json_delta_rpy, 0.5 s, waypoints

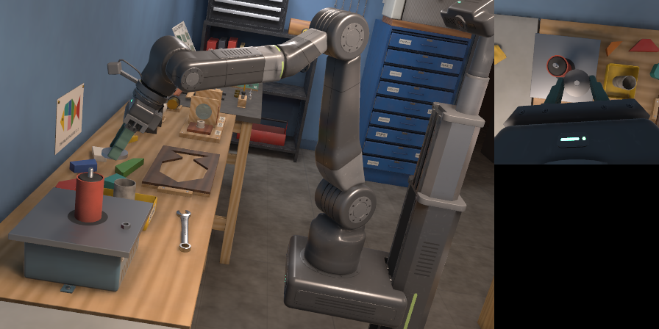R 588 252 249, 42 11 -90, 26 -97 0, 49. Base. Camera 269 1303 648, 4 -94 -34, -98 -10 16

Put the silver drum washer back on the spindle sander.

{"arm": {"position": {"x": 29.5, "y": 56.6, "z": -10.0}, "rotation": {"roll": -0.3, "pitch": 0.3, "yaw": 3.7}, "grip": 0.35}}
